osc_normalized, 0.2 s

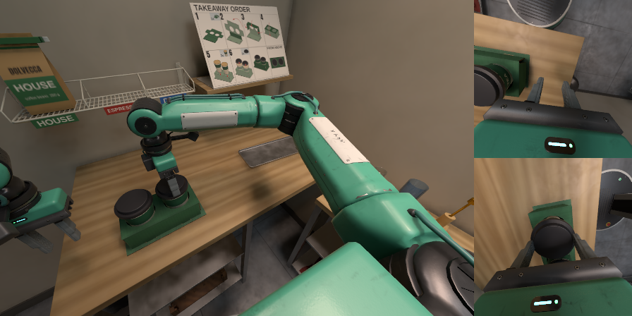R 528 -10 140, 0 0 -100, -99 -12 0, 80. L 460 240 134, -6 0 -100, -11 99 1, 39. Base. Camera 133 -36 516, 70 -34 -63, -44 -90 0

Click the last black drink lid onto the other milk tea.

[0.001, 0.000, -0.006, -0.002, 0.002, 0.000, -0.75, -0.002, -0.001, 0.001, 0.000, 0.000, 0.000, 0.29, 0.000, 0.000, 0.000]
